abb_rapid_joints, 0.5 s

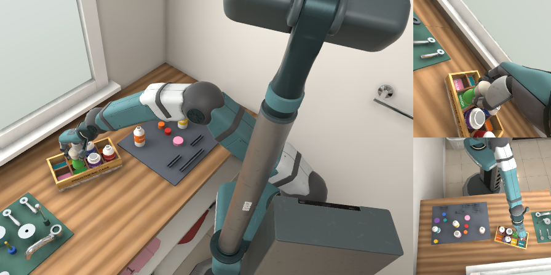R joints -74 52 77 14 2, 242 680 115, -2 0 -100, 30 95 0, 23, tips 15 25 124, 25 64 126, 6 63 125. Torso joints 656. Base. Camera -402 282 1013, 67 -3 -75, 8 -99 11
MoveAbsJ [-73.7,52.2,77.0,13.8,1.5], vmax, fine, tool0;
g_MoveTo 23.2;
Set_thumb [14.5,25.3,124.3];
Set_index [24.6,63.7,126.2];
Set_middle [6.4,63.3,124.9];
Set_torso [656.0];
Set_base [0.0,0.0,0.0];

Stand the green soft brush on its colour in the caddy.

MoveAbsJ [-73.6,56.8,76.7,9.2,3.8], vmax, fine, tool0;
g_MoveTo 8.5;
Set_thumb [15.8,36.8,121.6];
Set_index [23.2,55.9,124.2];
Set_middle [6.3,59.4,123.3];
Set_base [0.1,0.0,0.0];
